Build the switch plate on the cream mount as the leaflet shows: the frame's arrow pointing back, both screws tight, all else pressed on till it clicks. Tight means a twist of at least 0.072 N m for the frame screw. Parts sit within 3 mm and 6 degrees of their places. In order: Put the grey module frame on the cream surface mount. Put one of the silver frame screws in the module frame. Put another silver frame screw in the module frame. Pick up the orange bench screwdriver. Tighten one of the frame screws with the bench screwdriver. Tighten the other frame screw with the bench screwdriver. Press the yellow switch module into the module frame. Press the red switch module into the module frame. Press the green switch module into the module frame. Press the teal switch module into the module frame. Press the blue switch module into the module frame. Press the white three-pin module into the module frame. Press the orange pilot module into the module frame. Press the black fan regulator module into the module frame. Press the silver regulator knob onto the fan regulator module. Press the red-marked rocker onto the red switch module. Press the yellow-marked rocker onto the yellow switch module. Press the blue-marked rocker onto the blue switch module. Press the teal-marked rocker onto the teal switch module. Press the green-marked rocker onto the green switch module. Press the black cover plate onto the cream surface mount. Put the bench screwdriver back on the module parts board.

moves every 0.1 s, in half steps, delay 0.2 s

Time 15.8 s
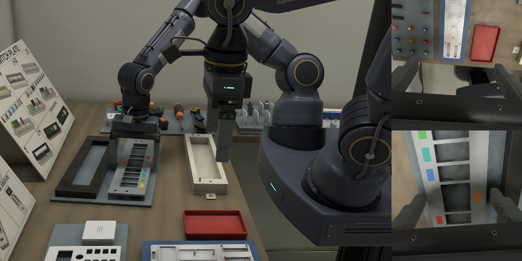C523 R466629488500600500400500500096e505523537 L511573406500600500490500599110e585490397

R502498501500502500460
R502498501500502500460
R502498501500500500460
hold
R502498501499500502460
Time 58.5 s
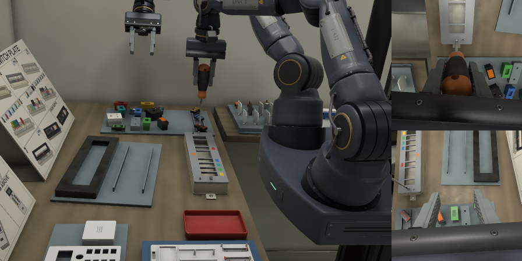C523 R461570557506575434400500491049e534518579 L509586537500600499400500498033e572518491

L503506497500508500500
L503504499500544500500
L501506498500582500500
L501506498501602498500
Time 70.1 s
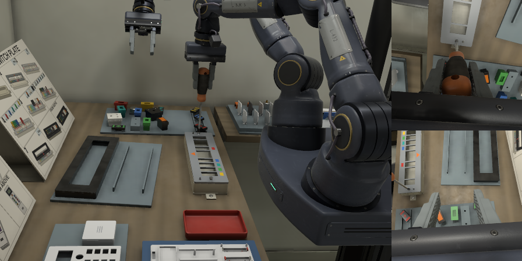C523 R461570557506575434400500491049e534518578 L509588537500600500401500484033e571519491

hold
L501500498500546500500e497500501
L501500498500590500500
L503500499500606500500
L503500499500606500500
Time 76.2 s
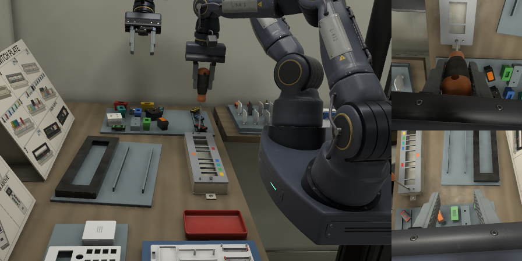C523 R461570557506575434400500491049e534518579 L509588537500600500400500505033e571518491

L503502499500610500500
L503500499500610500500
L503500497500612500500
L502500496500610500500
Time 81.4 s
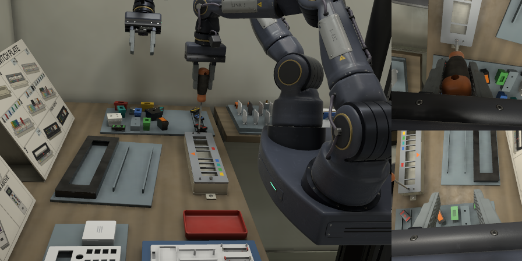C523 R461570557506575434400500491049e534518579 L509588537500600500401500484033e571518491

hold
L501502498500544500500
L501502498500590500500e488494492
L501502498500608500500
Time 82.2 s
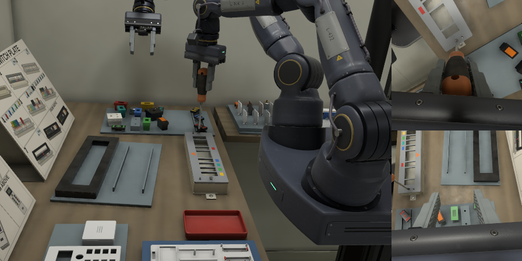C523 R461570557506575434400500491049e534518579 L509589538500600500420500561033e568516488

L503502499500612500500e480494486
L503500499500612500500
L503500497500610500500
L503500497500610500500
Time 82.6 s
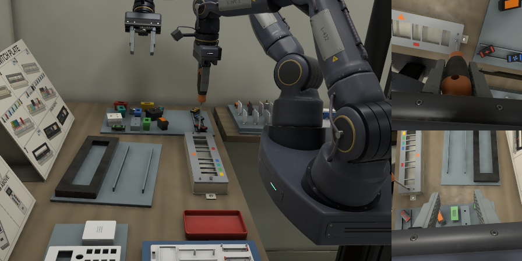C523 R461570557506575434400500491049e534518579 L508589538500600500489500599033e564513484

L503500497500608500500
L503500497498610499500
L502500496498610499500e479500488
L502500496500610500500
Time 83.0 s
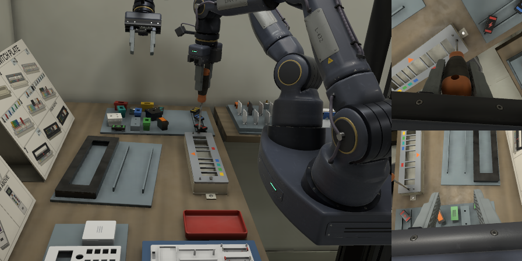C523 R461570557506575434400500491049e534518579 L509589538499600500564500576033e560511480

L503500497500608500500
L503500497498608499500
L502500496498610499500
L502500496500608500500
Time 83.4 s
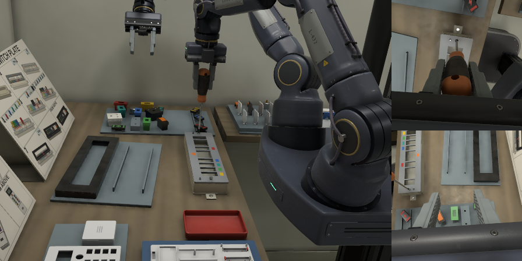C523 R461570557506575434400500491049e534518579 L509589538500600500600500506033e555510477

L502500496500608500500e479502488
L502500496499608502500
L503500497497610501500
L502500496497610501500
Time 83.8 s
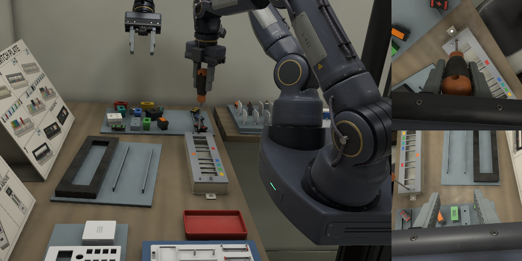C523 R461570557506575434400500491049e534518579 L509589537500600501574500433033e549510473

L502500496500600500500
L502492496500564500500
L502486496500516500500
L503486499497458501500
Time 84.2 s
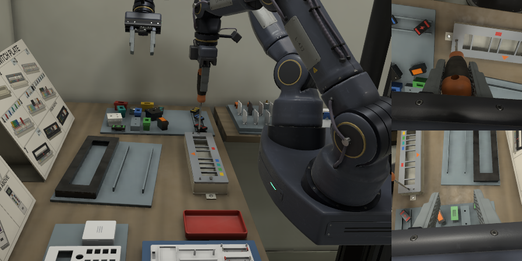C523 R461570557506575434400500491049e534518579 L509589537500600501508501400033e544510470

L504494500500414500500
L504498500500396500500e527498519
L501498498500392500500
L503498499500390500500
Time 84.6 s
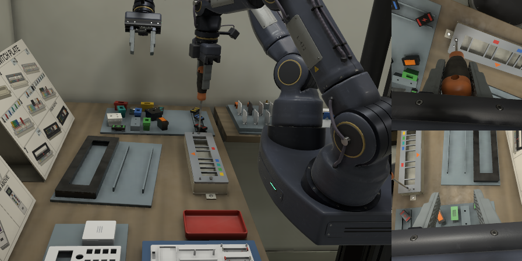C523 R461570557506575434400500491049e534518579 L509587537500600500544500410033e546510470

L503498499502392501500
L503498499500392500500
L503498499500392500500
L503498499500390500500e527506523
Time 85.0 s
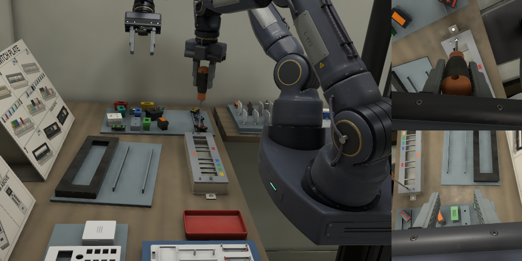C523 R461570557506575434400500491049e534518579 L509587538500600500595500469033e551509474

L501498498500390500500
L501498498500392500500
L501498498500392500500
L503498499500390500500
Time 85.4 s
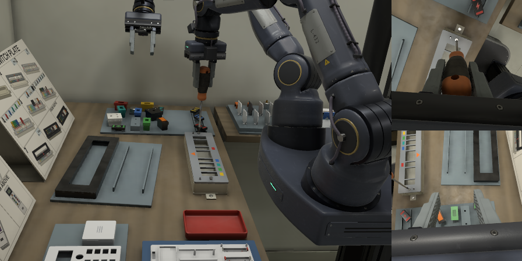C523 R461570557506575434400500491049e534518579 L509587538500600500588500548033e556510478

L503498499500392500500
L502498496499392502500e525510522
L502498496499390502500
L503498499502390501500
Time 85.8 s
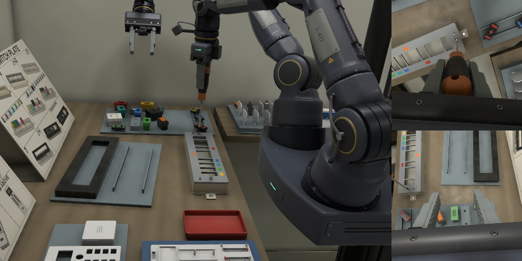C523 R461570557506575434400500491049e534518579 L508587538500600500527500596033e560511481

L501498498502392501500
L502498496500390500500
L502498496500390500500e519518522
L503498499500392500500
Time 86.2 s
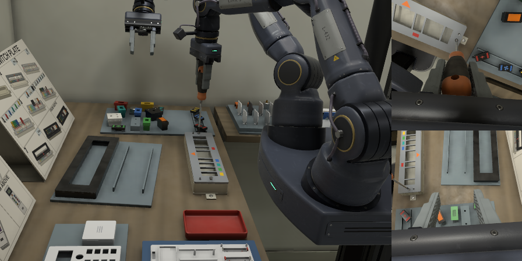C523 R461570557506575434400500491049e534518579 L508587538500600500448500586033e565513485

L503498499500390500500
L503498497500392500500
L502498496501398503500
L502504496501436503500
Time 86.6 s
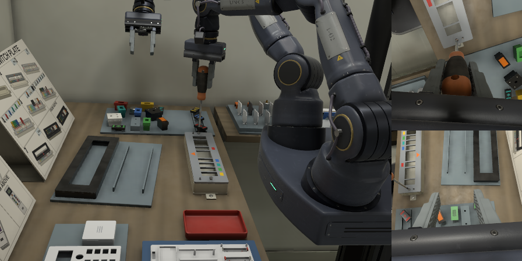C523 R461570557506575434400500491049e534518579 L508587538500600500403501522033e569516489

L503510499500476500500
L503508499
L502506496
L502502496
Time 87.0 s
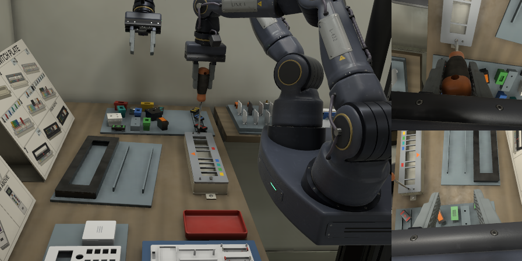C523 R461570557506575434400500491049e534518579 L508588537500600500401500484033e571518491

hold
hold
L501502498499544502500e497502501
L501502498499588502500
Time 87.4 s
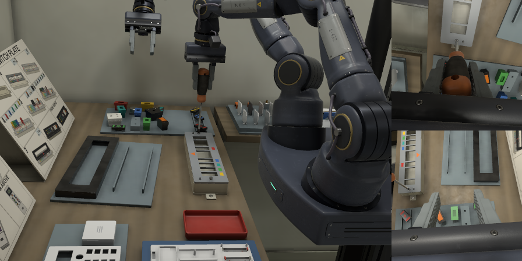C523 R461570557506575434400500491049e534518579 L508589537500600500401500484033e571518491

L501502498500606500500
L501502498500608500500
L502502496500610500500
L502502496500604500500e484490486
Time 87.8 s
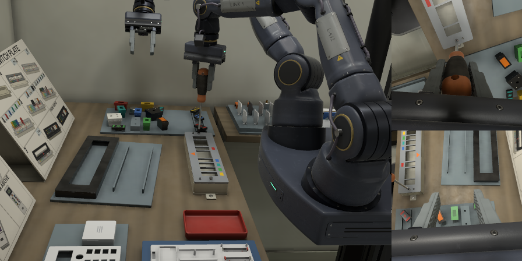C523 R461570557506575434400500491049e534518579 L508589538500600500410500543033e569517489

L501502498500586500500
L501502498500566500500
L503500499500556500500
L503500497500554500500
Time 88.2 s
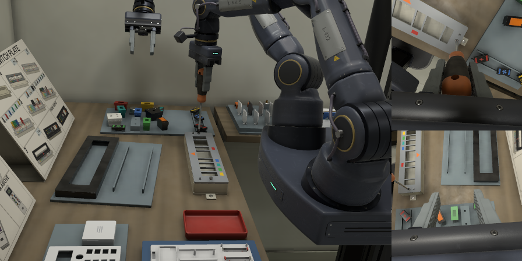C523 R461570557506575434400500491049e534518579 L508589538500600500457500590033e565514486

L503500497500552500500
L502500496500552500500
L501500498500552500500
L501500498500552500500
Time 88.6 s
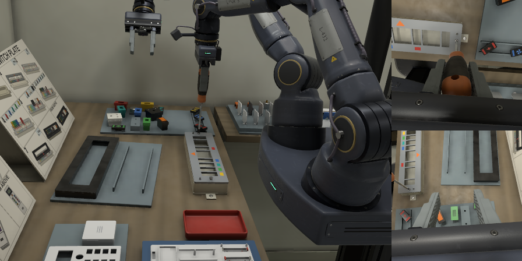C523 R461570557506575434400500491049e534518579 L508589538500600500495500600033e563512484

L503500499499552502500e495502498
L503500497499552502500
L503500497500550500500
L501498498500482500500
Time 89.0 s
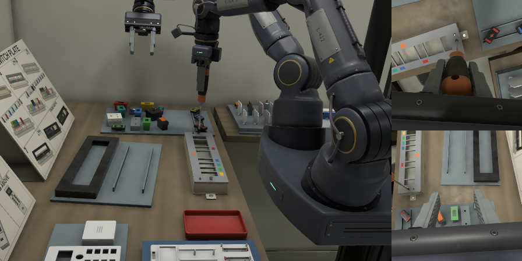C523 R461570557506575434400500491049e534518579 L509589538500600500533500594033e561512482

hold
hold
hold
hold
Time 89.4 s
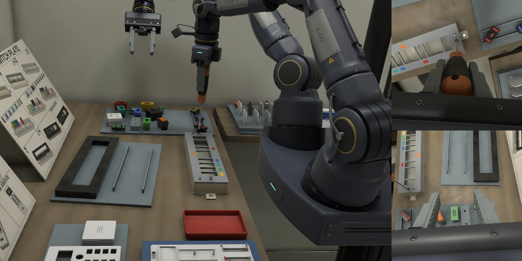C523 R461570557506575434400500491049e534518578 L508589538500600500530500595033e561512482

L503500497500512500500
L503500497500524500500
L503500497500530500500
L503502497500528500500
L503502497500518500500
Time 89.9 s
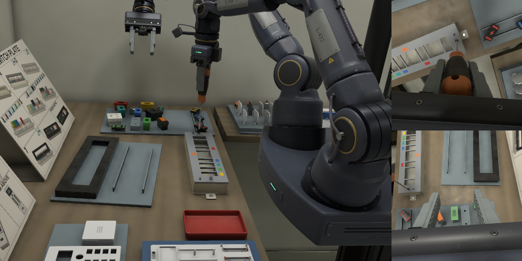C523 R461570557506575434400500491049e534518578 L509589538500600500538500592033e560511481

hold
hold
hold
hold
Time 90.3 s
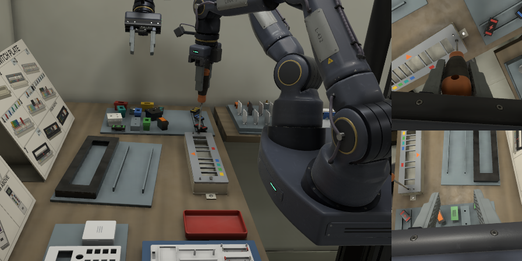C523 R461570557506575434400500491049e534518579 L509589538500600500550500587033e560511480

L503502497500512500500
L503502497500520500500
L503502497500516500500
hold
hold
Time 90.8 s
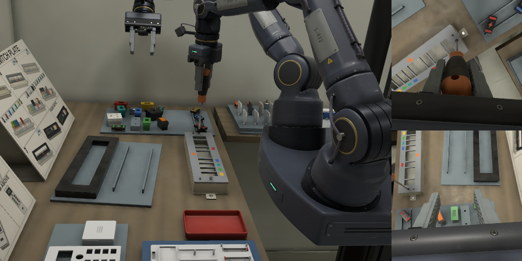C523 R461570557506575434400500491049e534518579 L509589538499600500557500582033e559511480

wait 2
L503500499500492500500
L503496499500484500500
L503482499
L502466496500492500500
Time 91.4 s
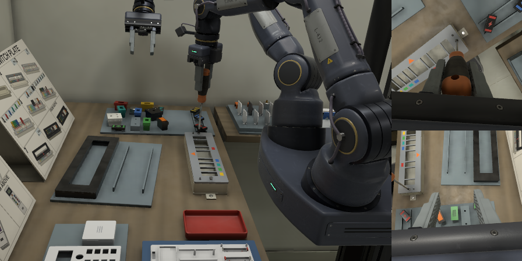C523 R461570557506575434400500491049e534518579 L509589538500600501556500583033e559511480

L502448486500480500500
L505442474500462500500
L507458455500450500500
L509482436500442500500e533468475
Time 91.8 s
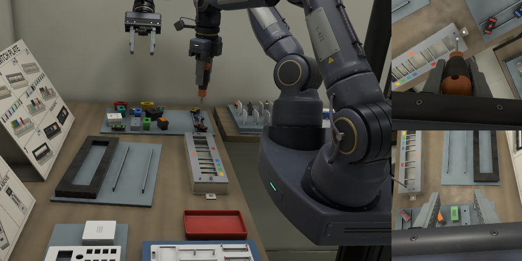C523 R461570557506575434400500491049e534518578 L509583536500600500547500589033e560509479

L509496427500440500500
L510498425500436500500
L511498428500438500500
L510498430498440499500
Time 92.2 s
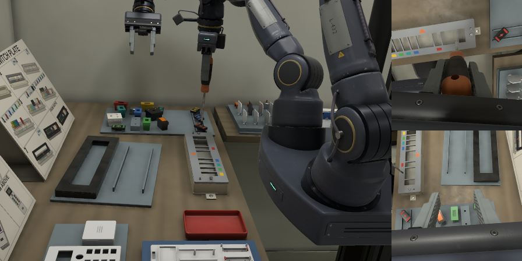C523 R461570557506575434400500491049e534518579 L510577525500600500507500600033e567502472

L511498428498440499500
L508498429500440500500
L509498427500440500500e531486481
L508498429500440500500
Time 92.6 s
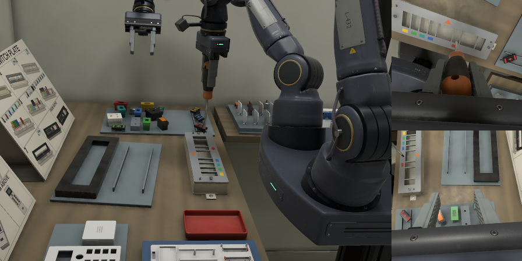C523 R461570557506575434400500491049e534518579 L511577510500600500462500593033e573497466

L511498428498438499500
L511498428498438499500
L510498425500438500500
L509498427500438500500
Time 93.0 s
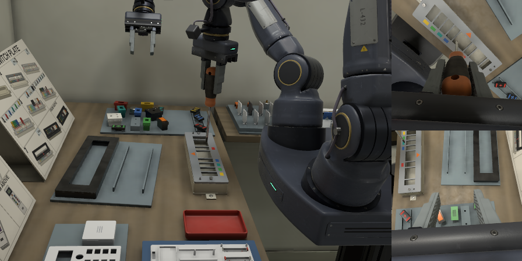C523 R461570557506575434400500491049e534518579 L513577495500600500425500567033e579494461

L511498428500440500500
L511500428497440501500e524498495
L508502433497444501500
L506508448500454500500
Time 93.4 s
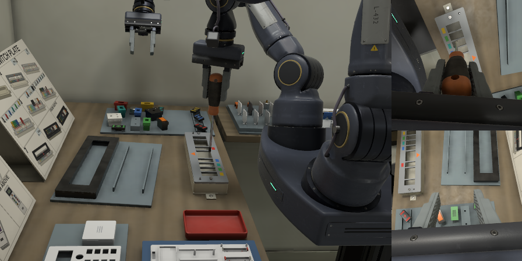C523 R461570557506575434400500491049e534518579 L514577479500600501404500527033e584491456

L505518465500472500500
L505526480
L504520491
hold
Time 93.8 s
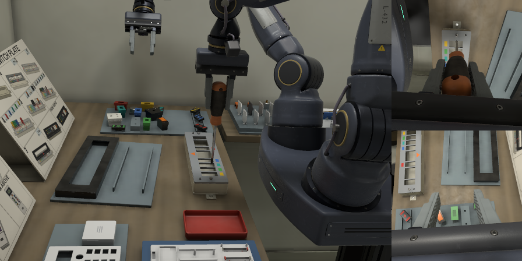C523 R461570557506575434400500491049e534518579 L515580468500600500400500493033e587491456

hold
hold
L501498498500462500500
L501498498500424500500e503508517
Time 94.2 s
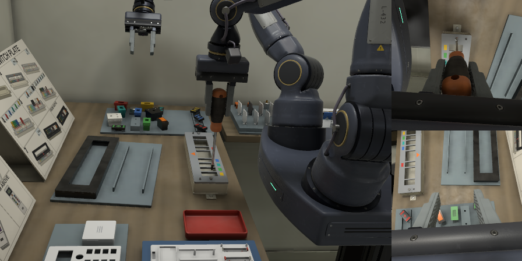C523 R461570557506575434400500491049e534518579 L516582467500600500400500493033e586491457

L503500499500408500500e500502504
L503500497502414501500e500502504
L503506497500446500500
L503514499500480500500
